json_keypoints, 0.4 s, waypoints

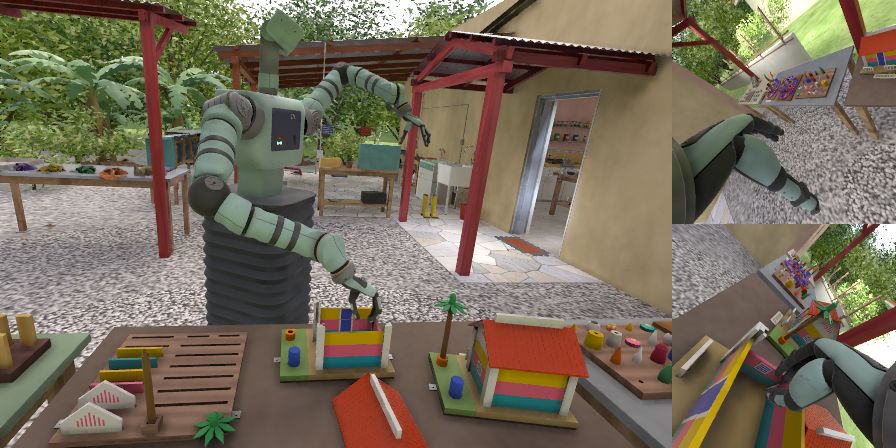R 475 -289 823, 5 -3 -100, 97 25 4, 17, tips 13 24 104, 18 54 105, 3 54 105. L 435 354 1231, 0 0 -100, -100 0 0, 81, tips 13 10 103, 18 -89 104, 3 -90 105. Base. Camera 679 -1042 1280, -35 90 -27, 92 38 6
{"right": {"points": [469.4, -286.0, 943.2, 457.3, -294.0, 822.6, 493.3, -284.7, 824.1], "thumb": [12.8, 24.3, 104.1], "index": [17.7, 54.1, 105.3], "middle": [2.9, 54.3, 104.9]}, "left": {"points": [434.6, 354.2, 1350.8, 384.6, 354.1, 1230.7, 485.2, 354.2, 1230.9], "thumb": [12.7, 10.3, 103.3], "index": [17.8, -89.0, 104.3], "middle": [3.4, -89.5, 105.2]}, "base": [0.0, 0.0, 0.000]}

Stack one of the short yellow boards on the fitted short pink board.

{"right": {"points": [327.4, -363.7, 934.9, 312.5, -365.8, 814.4, 349.7, -368.1, 815.6], "thumb": [13.0, 24.4, 104.1], "index": [17.7, 54.5, 105.3]}, "left": {"points": [434.6, 353.6, 1350.8, 384.6, 353.6, 1230.7, 485.2, 353.6, 1230.9]}}
